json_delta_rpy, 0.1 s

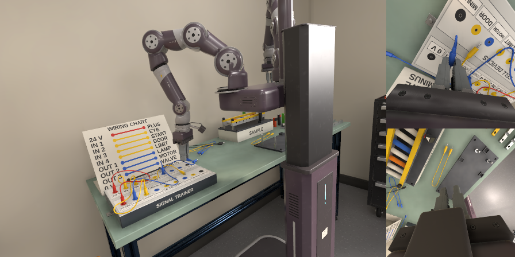R 300 -398 1180, 1 0 -100, -70 -71 0, 13. L 225 345 923, 6 5 -100, -45 89 2, 11. Base. Camera -532 777 1240, 82 -54 -22, -57 -82 -12

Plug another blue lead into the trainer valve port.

{"left": {"position": {"x": 0.0, "y": -0.1, "z": -7.2}, "rotation": {"roll": -0.2, "pitch": 0.1, "yaw": 0.3}, "grip": 0.00}}
